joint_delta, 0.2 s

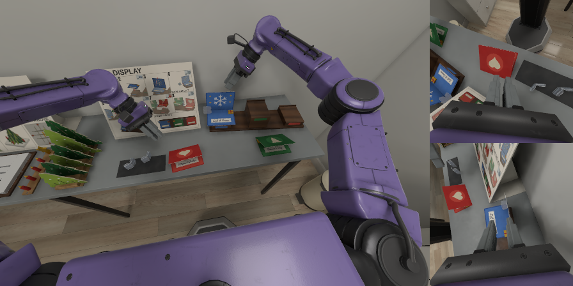R joints 104 29 78 50 -17 -98 147, 658 -159 208, 3 54 -84, 99 -12 -5, 24. L joints 130 41 43 97 -7 -82 63, 478 152 143, -24 -43 -87, -25 90 -37, 12. Torso joints 692. Base. Camera 120 -11 576, 55 -9 -83, -16 -99 0

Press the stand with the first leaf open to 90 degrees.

L504512515495426469508500 B500500500
